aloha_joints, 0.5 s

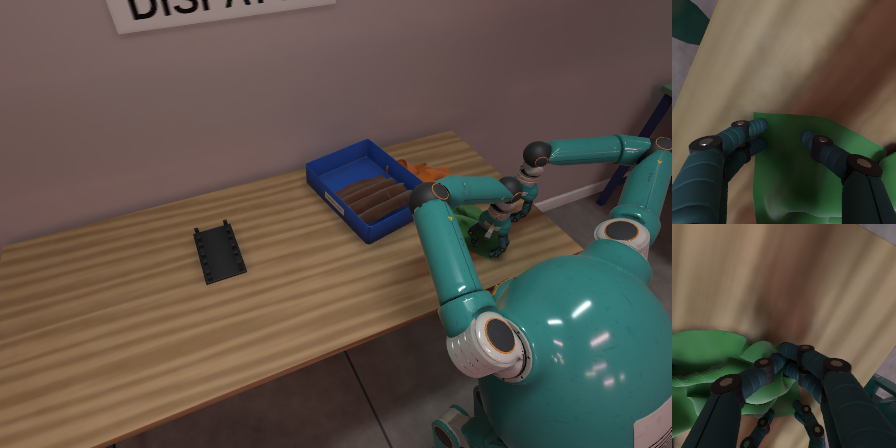R joints 96 98 -67 131 102 -84 -139, 380 -299 64, 0 0 -100, -96 -26 0, 0, tips 0 -7 146, 12 4 147, -12 5 147. L joints 131 13 -92 88 -73 72 121, 352 -168 17, -1 0 -100, 93 37 -1, 35, tips 0 26 145, 12 -25 147, -12 -26 147. Torso joints 410. Base. Camera -80 674 977, 57 -39 -72, -55 -84 1
[2.291, 0.219, -1.604, 1.537, -1.272, 1.250, 2.109, 0.28, 0.000, 0.026, 0.145, 0.012, -0.025, 0.147, -0.012, -0.026, 0.147, 1.678, 1.705, -1.167, 2.278, 1.776, -1.469, -2.423, 0.00, 0.000, -0.007, 0.146, 0.012, 0.004, 0.147, -0.012, 0.005, 0.147, 0.410, 0.000, 0.000, 0.000]

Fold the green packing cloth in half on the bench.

[2.286, 0.222, -1.609, 1.534, -1.275, 1.249, 2.103, 0.17, 0.000, 0.018, 0.145, 0.012, -0.018, 0.146, -0.012, -0.018, 0.146, 1.678, 1.704, -1.167, 2.277, 1.776, -1.470, -2.423, 0.00, 0.000, 0.001, 0.142, 0.012, -0.002, 0.144, -0.012, -0.002, 0.144, 0.410, 0.000, 0.000, 0.000]
